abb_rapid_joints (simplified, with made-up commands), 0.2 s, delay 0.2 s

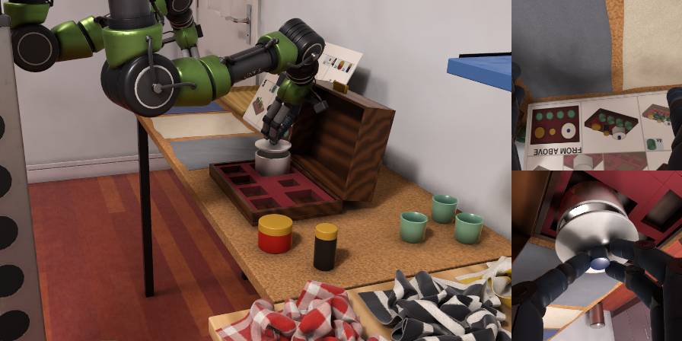R joints -2 -2 105 28 -73 168, 473 -115 888, -19 31 -93, -93 -35 7, 14, tips 0 -14 145, 12 20 145, -12 15 147. L joints -7 -9 124 -31 -85 -113, 469 218 952, 22 -13 -97, 50 87 0, 126, tips 0 75 145, 12 -74 147, -12 -74 147. Torso joints 696. Base. Camera -286 -1079 1263, 55 75 -35, 81 -58 3
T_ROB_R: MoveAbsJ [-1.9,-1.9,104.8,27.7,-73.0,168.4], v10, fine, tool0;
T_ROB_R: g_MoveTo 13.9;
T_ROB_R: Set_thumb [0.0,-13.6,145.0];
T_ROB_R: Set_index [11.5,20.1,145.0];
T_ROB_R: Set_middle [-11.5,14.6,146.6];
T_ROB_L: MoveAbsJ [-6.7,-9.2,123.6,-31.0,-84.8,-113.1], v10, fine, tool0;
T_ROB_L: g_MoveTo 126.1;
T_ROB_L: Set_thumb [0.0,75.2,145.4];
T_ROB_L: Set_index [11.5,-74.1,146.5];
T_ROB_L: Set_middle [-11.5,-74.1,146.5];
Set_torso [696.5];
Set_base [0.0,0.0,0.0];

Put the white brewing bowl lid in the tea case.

T_ROB_R: MoveAbsJ [-2.1,-1.9,104.5,27.7,-72.6,168.4], v10, fine, tool0;
T_ROB_R: g_MoveTo 0.6;
T_ROB_R: Set_thumb [0.0,-7.9,142.9];
T_ROB_R: Set_index [11.5,19.9,145.0];
T_ROB_R: Set_middle [-11.5,3.3,142.1];
T_ROB_L: MoveAbsJ [-6.7,-9.3,123.6,-30.9,-84.7,-113.1], v10, fine, tool0;
